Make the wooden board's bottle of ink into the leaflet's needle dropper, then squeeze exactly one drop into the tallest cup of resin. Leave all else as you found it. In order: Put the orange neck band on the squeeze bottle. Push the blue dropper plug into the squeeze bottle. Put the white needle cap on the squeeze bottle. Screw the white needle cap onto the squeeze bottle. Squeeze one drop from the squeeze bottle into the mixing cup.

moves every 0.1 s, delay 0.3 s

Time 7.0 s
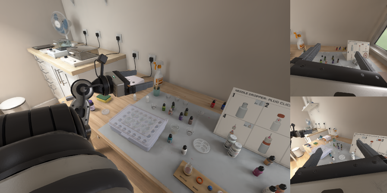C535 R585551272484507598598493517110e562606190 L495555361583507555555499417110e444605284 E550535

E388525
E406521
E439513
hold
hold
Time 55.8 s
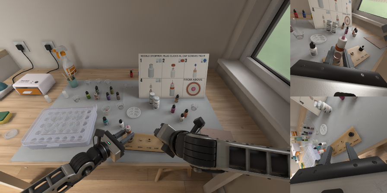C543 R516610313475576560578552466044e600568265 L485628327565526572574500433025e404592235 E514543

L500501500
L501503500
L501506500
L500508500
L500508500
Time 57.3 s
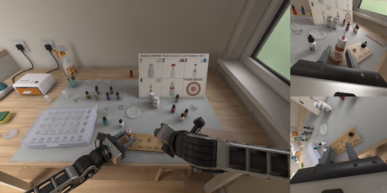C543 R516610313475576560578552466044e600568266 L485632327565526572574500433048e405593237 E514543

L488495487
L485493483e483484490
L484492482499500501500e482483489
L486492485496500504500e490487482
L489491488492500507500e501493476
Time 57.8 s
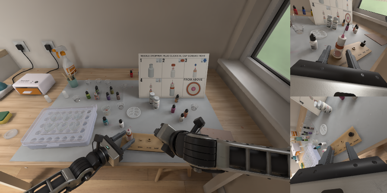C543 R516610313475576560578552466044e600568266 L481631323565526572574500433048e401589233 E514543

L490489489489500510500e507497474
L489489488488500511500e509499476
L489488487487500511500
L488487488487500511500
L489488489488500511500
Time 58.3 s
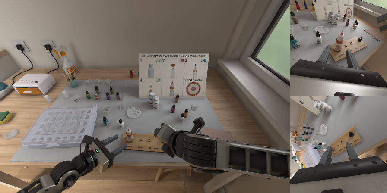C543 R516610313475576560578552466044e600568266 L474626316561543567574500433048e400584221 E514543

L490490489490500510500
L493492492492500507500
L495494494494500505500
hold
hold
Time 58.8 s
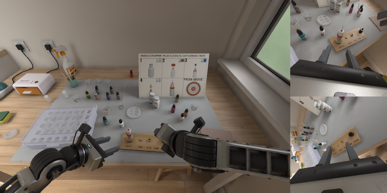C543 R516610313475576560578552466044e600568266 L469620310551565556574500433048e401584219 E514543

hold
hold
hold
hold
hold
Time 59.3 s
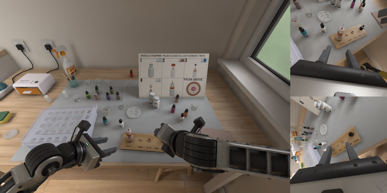C543 R516610313475576560578552466044e600568266 L468618308548570552574500433048e400584220 E514543

hold
hold
hold
hold
hold
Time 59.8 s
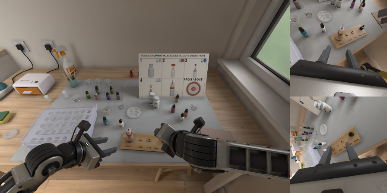C543 R516610313475576560578552466044e600568266 L468618308548570552574500433048e400584220 E514543

hold
hold
hold
hold
hold
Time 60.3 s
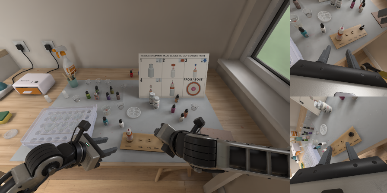C543 R516610313475576560578552466044e600568266 L468618308548570552574500433048e400584220 E514543

done
